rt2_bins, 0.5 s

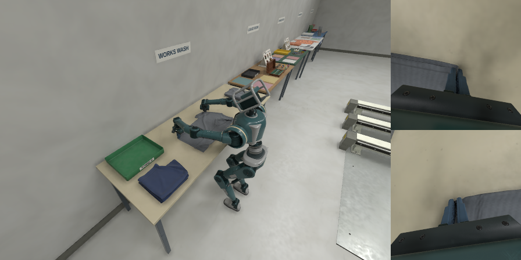R 677 -339 17, 21 -46 -86, -91 -42 0, 7. L 626 227 14, 0 0 -100, 100 -4 0, 3. Base. Camera -269 1129 1110, 47 -62 -62, -81 -59 -2

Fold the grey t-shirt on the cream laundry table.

0 128 128 130 128 128 128 251 128 128 128 128 128 128 251 128 128 128
